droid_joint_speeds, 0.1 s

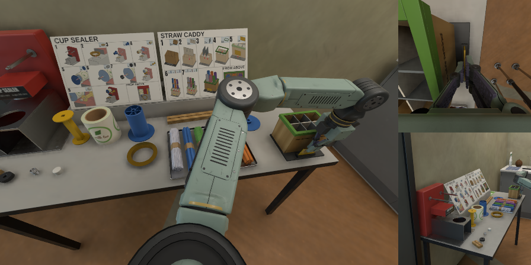R joints 20 104 96 79 79 88 -7, 543 -516 69, 7 0 -100, -100 1 -7, 2. Torso joints 569. Base. Camera 236 -14 550, 69 -12 -72, -17 -98 0

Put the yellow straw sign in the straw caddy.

[-0.01, 0.00, 0.00, 0.02, 0.00, -0.01, -0.01, 1.00, 0.000, 0.000, 0.000, 0.00]
